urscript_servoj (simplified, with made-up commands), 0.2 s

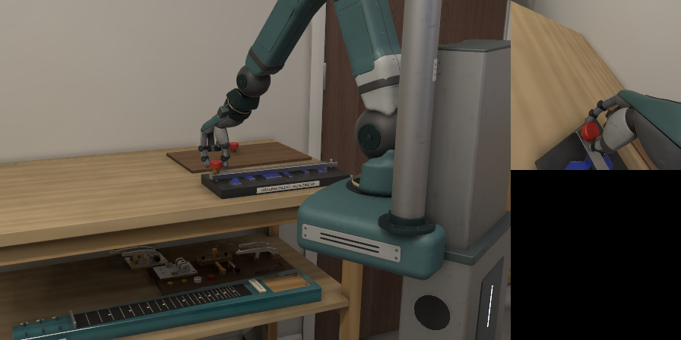R joints 10 12 130 1 0, 523 -66 71, 0 0 -100, 98 -17 0, 8, tips 1 29 125, 29 60 125, 6 44 69. Torso joints 581. Base. Camera -416 1090 454, 56 -79 -26, -81 -58 1
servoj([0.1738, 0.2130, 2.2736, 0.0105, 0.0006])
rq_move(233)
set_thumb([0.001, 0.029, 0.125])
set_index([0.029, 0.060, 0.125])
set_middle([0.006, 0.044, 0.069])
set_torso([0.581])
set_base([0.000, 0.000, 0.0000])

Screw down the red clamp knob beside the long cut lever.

servoj([0.1745, 0.2126, 2.2736, 0.0116, 0.0000])
rq_move(255)
set_thumb([0.014, 0.033, 0.124])
set_index([0.021, 0.056, 0.123])
set_middle([0.006, 0.044, 0.068])
set_base([0.000, 0.000, 0.0003])
